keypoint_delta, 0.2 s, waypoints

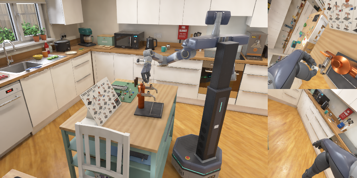R 951 621 1986, 0 100 0, -35 0 94, 96, tips 15 -12 123, 21 106 124, 4 106 125, -13 107 122, -28 104 102. L 109 575 1414, 28 95 -15, 51 -2 86, 8, tips 15 -34 124, 24 -56 126, 6 -57 126, -10 -43 56, -22 -42 51. Base. Camera 877, 0 42 91, 100 0 0

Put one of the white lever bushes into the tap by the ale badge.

R500500500 L502518472498499491508498503t501489497i499505498m500507497r500501500l500500500 B500500500
